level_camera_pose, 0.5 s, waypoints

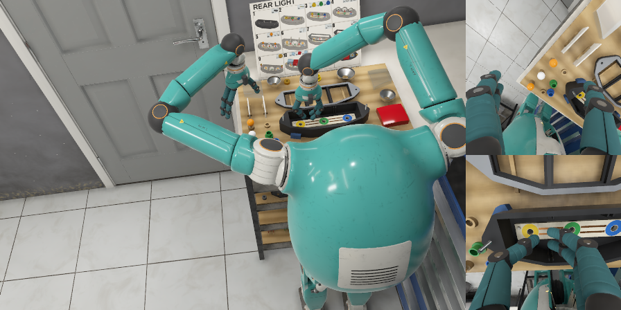R 126 1152 1039, 0 100 0, 100 0 7, 12, tips 0 -15 145, 12 14 146, -12 14 147. L -102 1039 1024, 0 100 -2, 73 2 68, 126, tips 0 76 146, 12 -74 147, -12 -74 147. Base. Camera 2099, -10 79 61, 99 12 0
R531788510500600500600500507012t500500500i500500500m500500500 L475760506500600498573502568126t500500500i500500500m500500500 B500500500

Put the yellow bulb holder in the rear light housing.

R533781514500600500596500528033t500489500i500511500m500511500 Li500501500
